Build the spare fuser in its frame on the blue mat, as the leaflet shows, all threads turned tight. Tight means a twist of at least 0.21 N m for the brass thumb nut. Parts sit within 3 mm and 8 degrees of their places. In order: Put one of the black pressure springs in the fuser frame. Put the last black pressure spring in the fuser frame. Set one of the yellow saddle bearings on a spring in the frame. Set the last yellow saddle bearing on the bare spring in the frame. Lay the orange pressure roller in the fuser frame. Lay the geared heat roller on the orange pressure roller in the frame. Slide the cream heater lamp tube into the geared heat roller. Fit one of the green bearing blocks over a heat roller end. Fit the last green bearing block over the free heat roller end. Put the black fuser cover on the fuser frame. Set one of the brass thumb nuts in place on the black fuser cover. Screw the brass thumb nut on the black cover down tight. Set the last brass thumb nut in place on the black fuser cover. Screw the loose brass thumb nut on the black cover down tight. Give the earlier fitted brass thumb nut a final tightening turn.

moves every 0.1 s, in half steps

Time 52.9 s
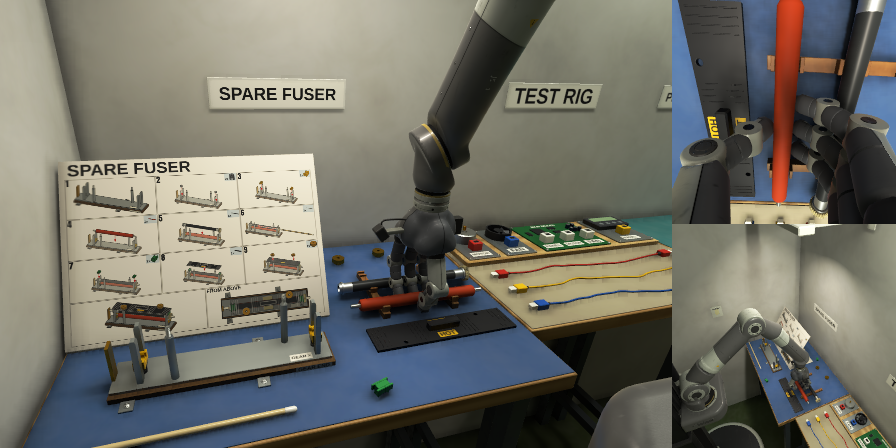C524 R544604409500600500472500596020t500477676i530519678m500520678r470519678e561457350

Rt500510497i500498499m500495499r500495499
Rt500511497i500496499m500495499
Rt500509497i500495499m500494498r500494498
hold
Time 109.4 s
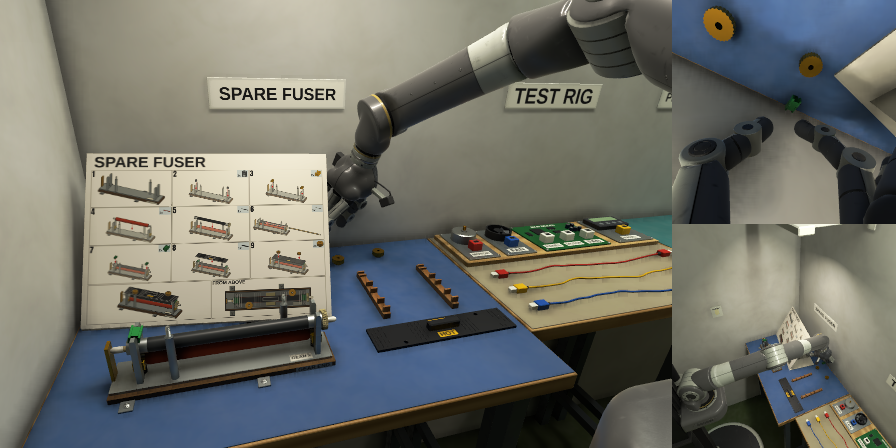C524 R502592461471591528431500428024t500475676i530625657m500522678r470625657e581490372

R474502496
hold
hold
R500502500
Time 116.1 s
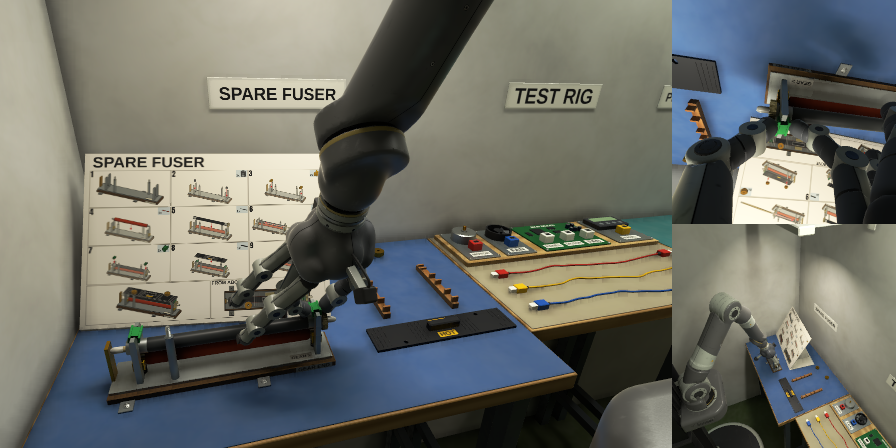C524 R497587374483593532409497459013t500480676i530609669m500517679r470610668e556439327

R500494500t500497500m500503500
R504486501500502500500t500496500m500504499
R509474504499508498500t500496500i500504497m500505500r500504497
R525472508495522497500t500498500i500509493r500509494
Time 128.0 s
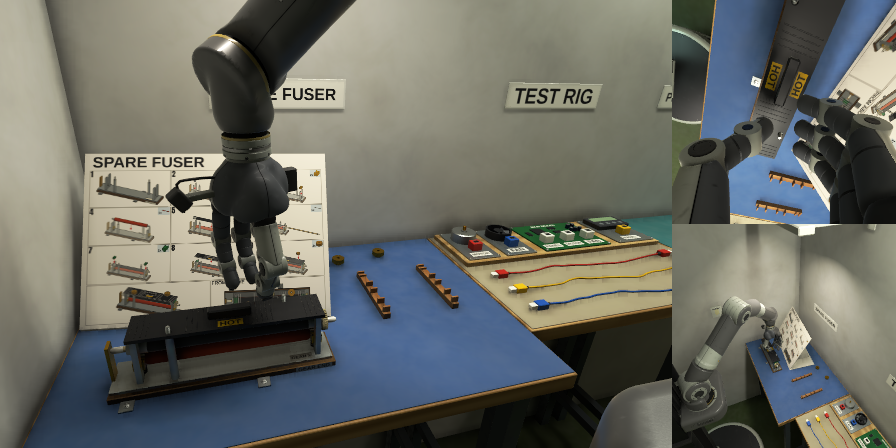C524 R478576374503600503440500580023t500476676i530522678m500522678r470523678e548449337

R561514538503450495500e536498519
R543510525503464497500e529498516
R529506517502476499500
R513502507502488499500
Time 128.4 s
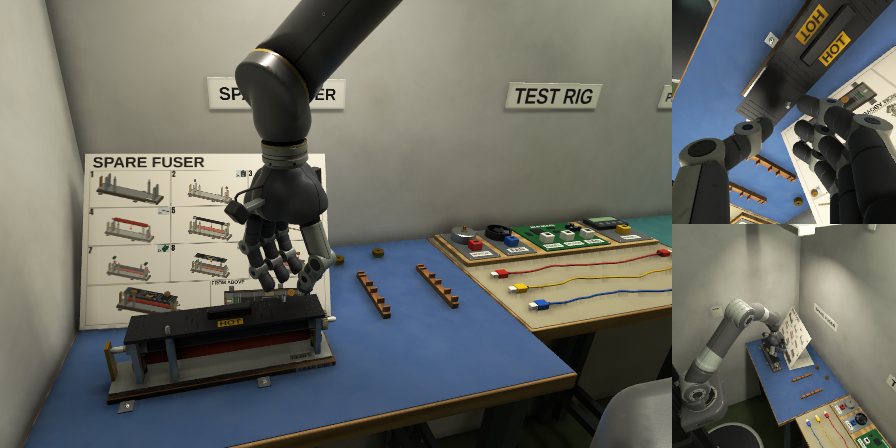C524 R489579380504600506419500559023t500476676i530523678m500522678r470523678e555449340

hold
hold
Rt500496502i500505502m500504501r500505501
R500500500t500482506i500521504m500520505r500525506
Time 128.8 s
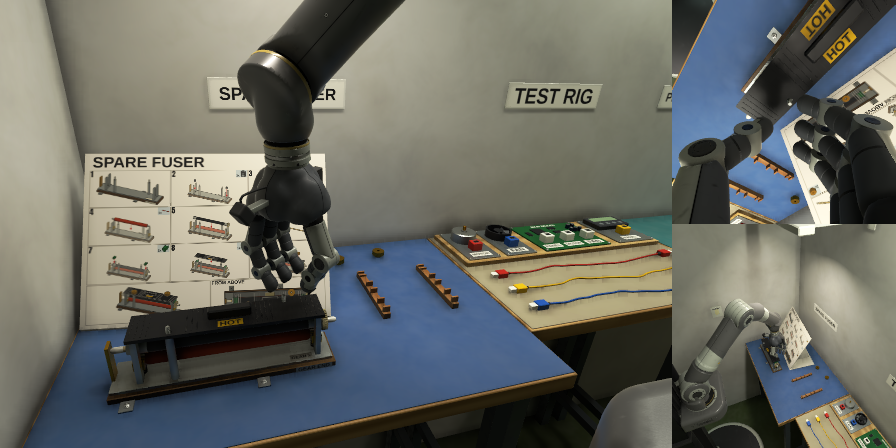C524 R489579381504600507419500558025t500475676i530523679m500523678r470524679e555449340

Rt500456506i500558503m500544505r500566499
Rt500440500i500580488m500556500r500578488
Rt500449495i500569480m500547495r500567479
Rm500528494r500541478
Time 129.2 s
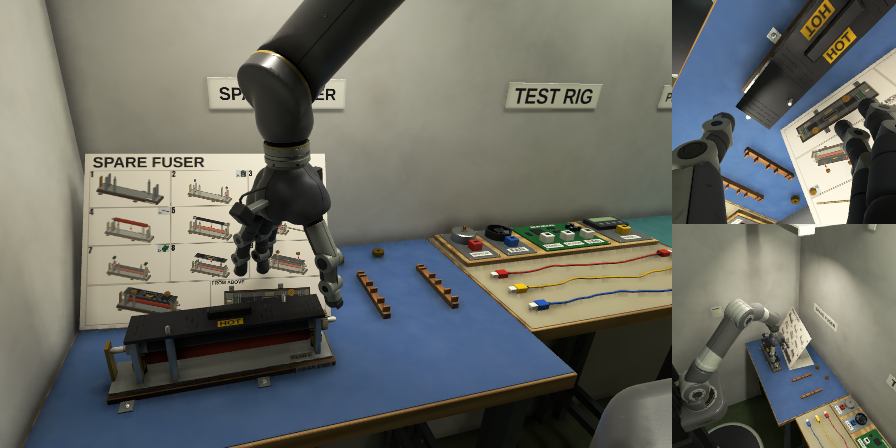C524 R489579381504600507419500558134t500421681i530600674m500579682r470603673e555449340

Rt500486494i500516490r500520485
Rt500494497i500513490r500509492
Ri500510492
R502490500
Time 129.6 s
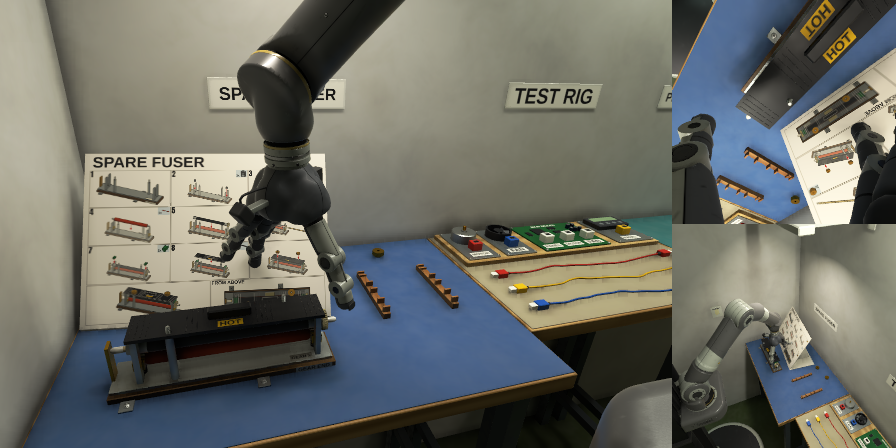C524 R489579381504600507419500558152t500408676i530622660m500590678r470620662e555449340

R501472502500498500500r500503497
R508458510500490500500r500503497
R517456521502478499500
R530470538503462497500t500509500m500492499r500506495
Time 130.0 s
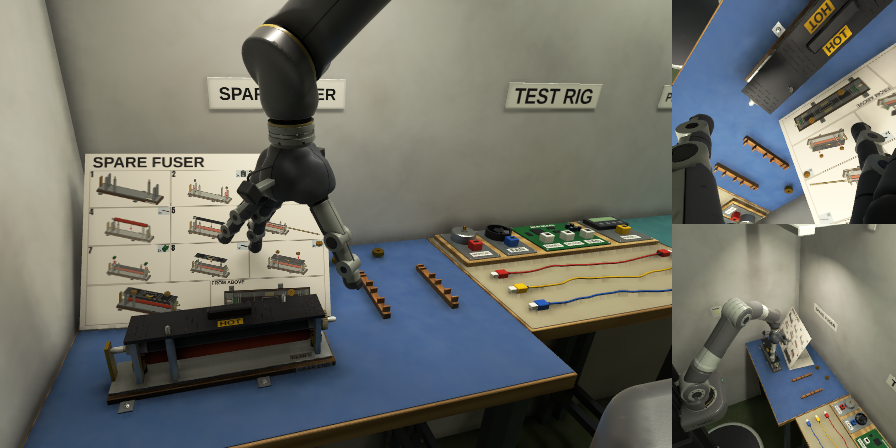C524 R491571383504600508414500551152t500407676i530624657m500590678r470619662e558445337

R540494553505446497500t500512500m500488499
R550512570507432498500t500511500m500489500
R562520583509420498500t500509500m500489500
R565522586510416500500t500508500m500488500
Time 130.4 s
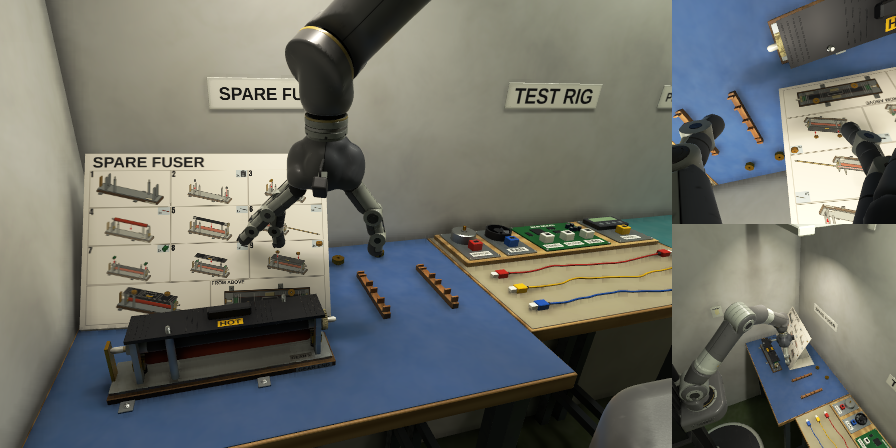C524 R502572398500599514400500502133t500420676i530624657m500576678r470624658e568446342

R564522582510418502500t500507500m500489500
R561520577510422502500t500506500m500489500e582530541
R556518574509428504500t500507499m500488500
R553518569507434506500t500507499m500488500
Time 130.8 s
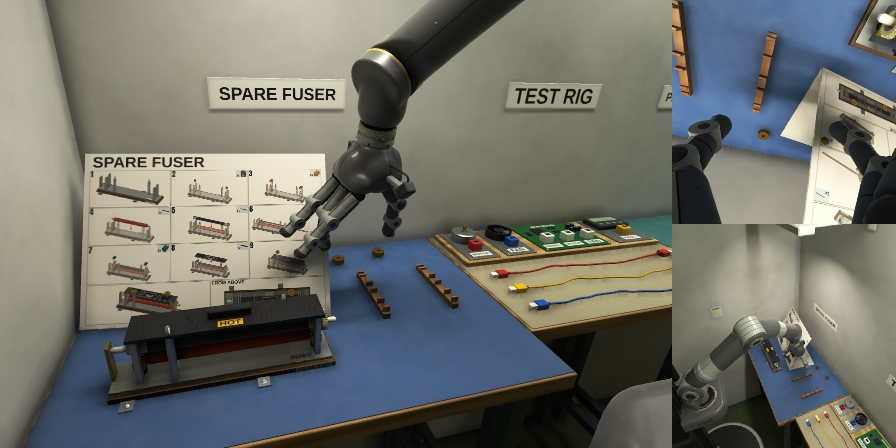C524 R515577416488598517417500444110t500428677i530624657m500561678r470624657e585453351

R549518566507436506500t500508499m500488500e586556542
R546516565505438505500t500509500m500488500e597578547
R545516567505440505500t500509500m500488500e600598546
R534514570504446507500t500510500m500488500e568598540
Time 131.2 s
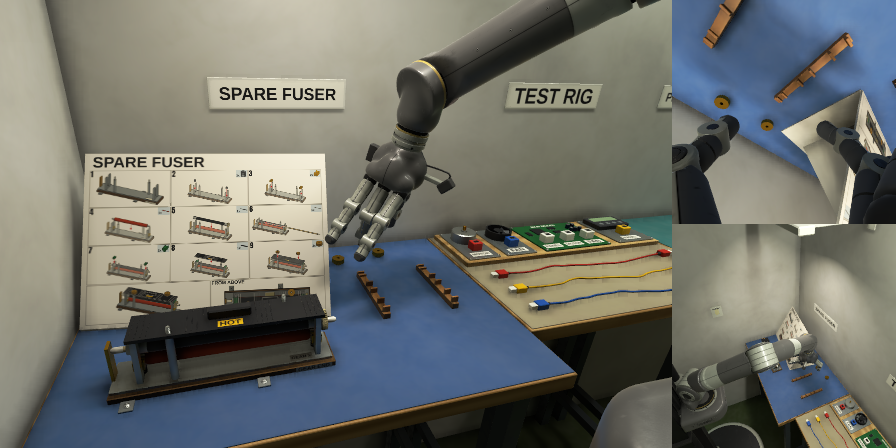C524 R525580430477597512453500412086t500438676i530624657m500547678r470624657e606470361

R515512574502452507500t500510500m500488500e524586537
R486512571503468503500t500510500m500488500e481570536
R461512565502486500500t500509500m500495500
R459522549502496500500t500512500m500494500
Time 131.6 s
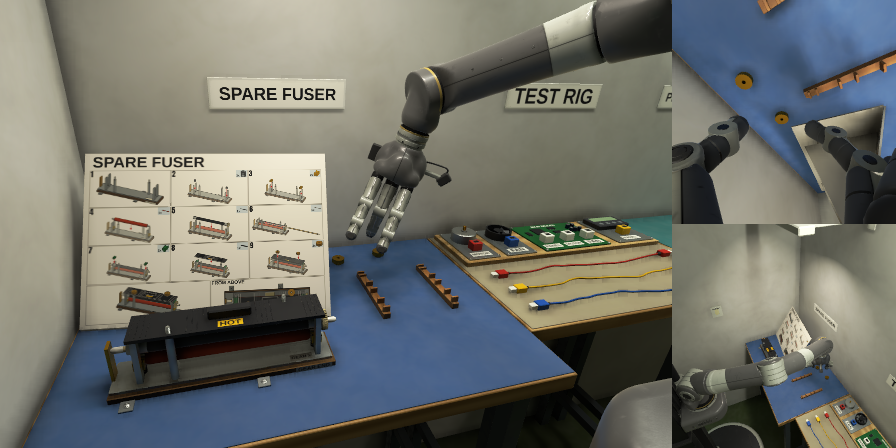C524 R524583446471596506476499403062t500448676i530624657m500534678r470624657e604486369

R469540532t500512500
R482548516t500512500
R485542509t500512500
R470526503t500504499i500500501m500493498
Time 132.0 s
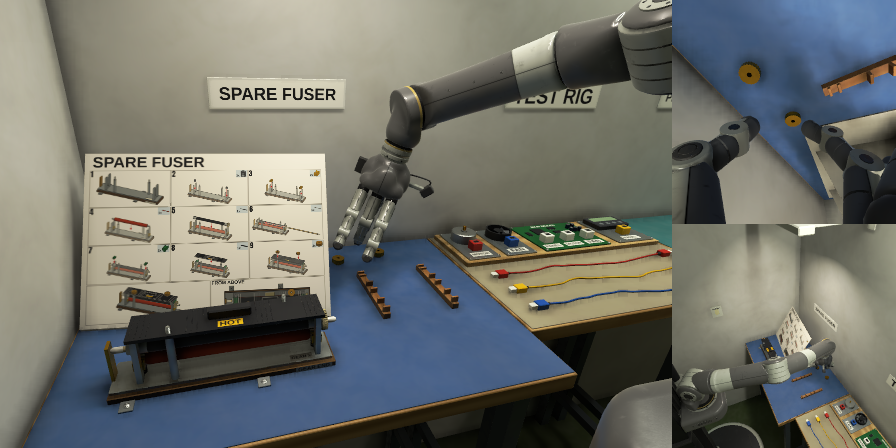C524 R518592451471596507476500403045t500462676i530624657m500530678r470624657e597495373

R451510496t500501500i500501500m500499500
R444502492t500503499m500498499
R453500490t500510498i500497502m500489497r500497502
R475498494t500504500i500501499m500503500r500500499
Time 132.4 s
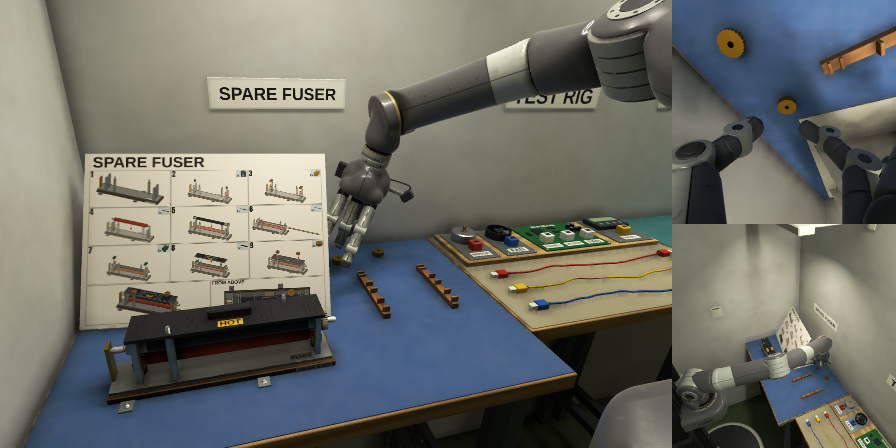C524 R508594449471596507476500403035t500466675i530624658m500525677r470623658e589496374

R493498496i500501499r500502498
Rm500508502r500503497
R500500500
Rr500503497
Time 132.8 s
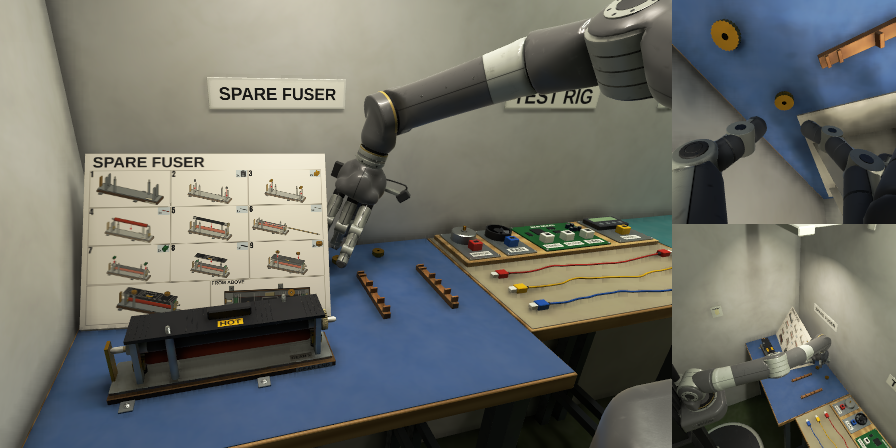C524 R507593449471595507476500403039t500468676i530624657m500530678r470619662e589496374

R500510500r500503497
R500524500r500506495
R498538500
R499544498t500501500m500499500
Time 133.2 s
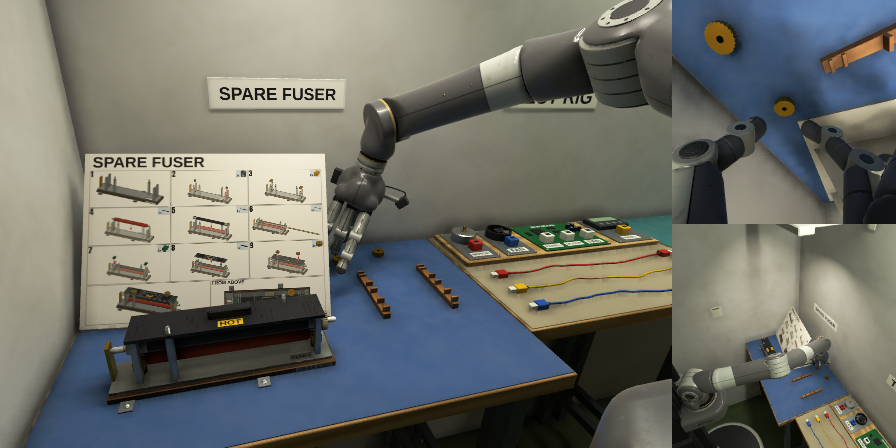C524 R507598449471596507476500403039t500468676i530624657m500530678r470622660e588499374

R499540498t500510500m500490500r500503497
R500532500t500501500m500497500r500501499
R500522500t500501500
Rt500505500m500495500
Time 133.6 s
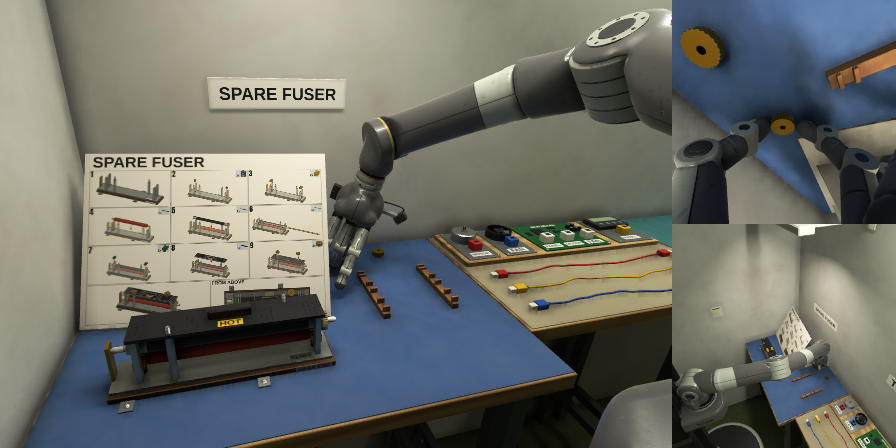C524 R506606449471595507476500403031t500471676i530624657m500526678r470623659e587503375

R500502500t500504500m500495500
R500502500t500504500m500495500
Rt500501500m500498499
Rt500504499i500497503m500494498r500500499
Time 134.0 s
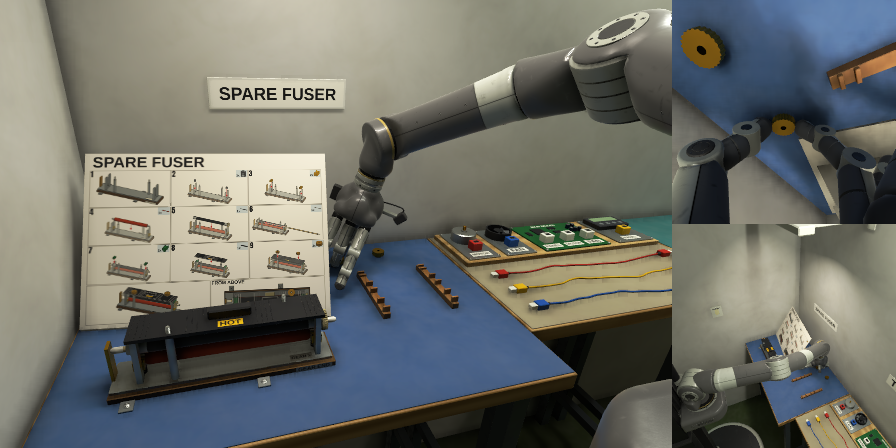C524 R506606449471595507476500403025t500474676i530624657m500522678r470623659e587503375

Rt500507498i500493506m500490496r500496503
R502490499i500493506m500489496r500492506e506500501
R507472498t500508498i500492506r500493505e513488499
R521460499t500506498i500492506m500493498r500496503
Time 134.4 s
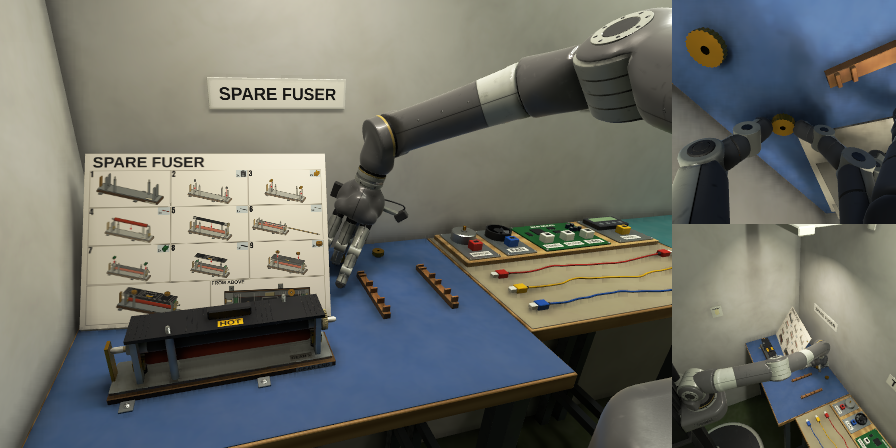C524 R507603449471596507476500403022t500475676i530617663m500521677r470610669e589502375

R537458499t500504499i500492506m500495499
R548468498t500505498i500492505m500493498
R551478494t500506498i500492505m500492497r500502499
R541472494i500492505m500490497r500501499
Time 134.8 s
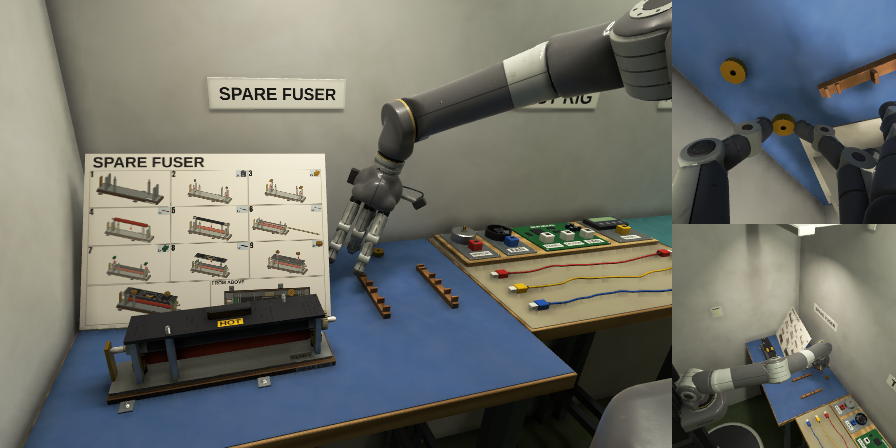C524 R517596448471595508476500403023t500475676i530607670m500521678r470608670e597495373

R524456496t500507498i500492505m500489496
R520452486m500490497r500499500
R527454474t500505499m500492498r500496502
R535468459t500506498m500491497r500494503
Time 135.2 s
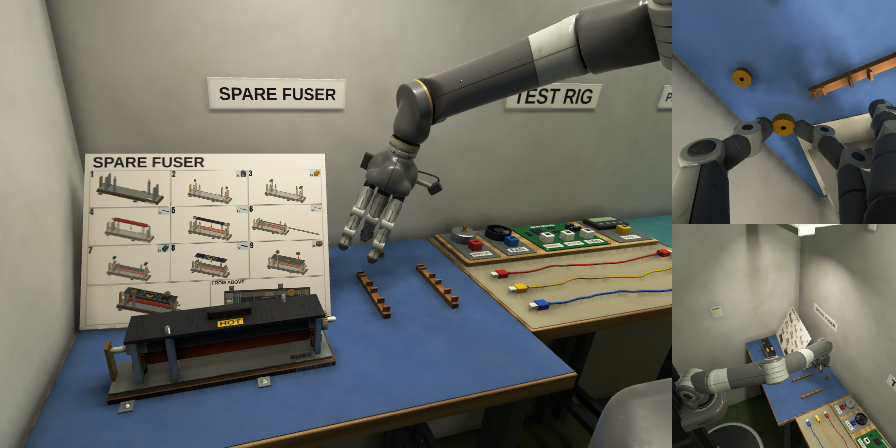C524 R522586445471595508476501403023t500475676i530600675m500521678r470607670e604487369

R533484444m500490497r500493504e549464475
R506490427t500507497m500489496r500494503e537464476
R472488413t500506498m500490497r500494503
R447486406
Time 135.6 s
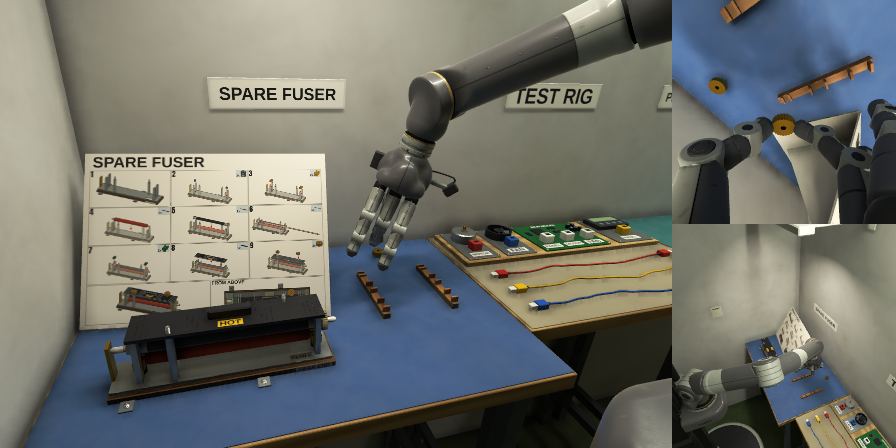C524 R524583429471595508476501403022t500476675i530599675m500521678r470599674e611477364

R435484405t500507498m500489496r500496502
R431484406r500497501
R431482406
R429482404e462466486
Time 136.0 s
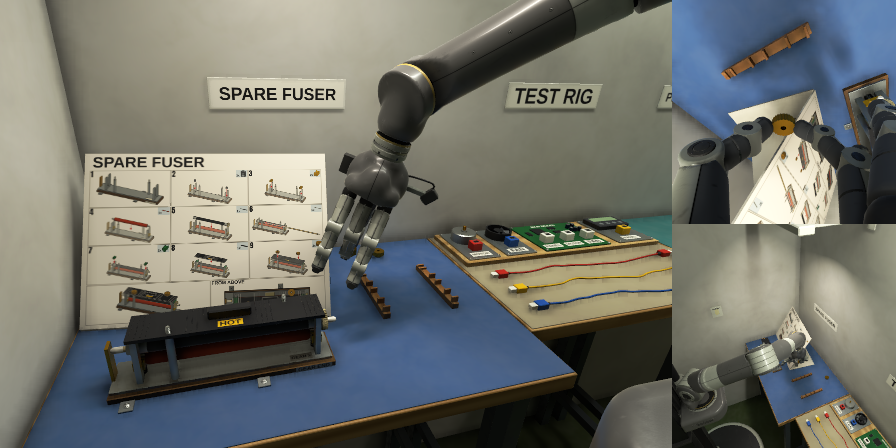C524 R511580411471595508476501403022t500476675i530599675m500521678r470595676e604466360

R431484406
R432484409
R432484409
R440486419
